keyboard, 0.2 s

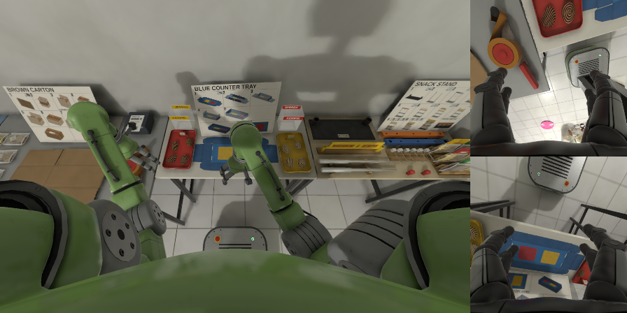R 18 628 255, -4 100 -2, -96 -4 -29, 110, tips 18 -63 147, 18 63 147, -18 63 147, -18 -63 147. L -379 589 296, 0 100 0, 95 0 -30, 126, tips 18 74 147, 18 -74 147, -18 -74 147, -18 74 147. Base. Head 0 62. Camera 822, 0 88 47, 100 0 0

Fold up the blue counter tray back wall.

R> d15 f29 w30 k1 q14 j2 x15 thumb 0 3 0 index 0 -8 0 middle 0 -8 0 ring 0 8 0 L> d32 f23 w16 e15
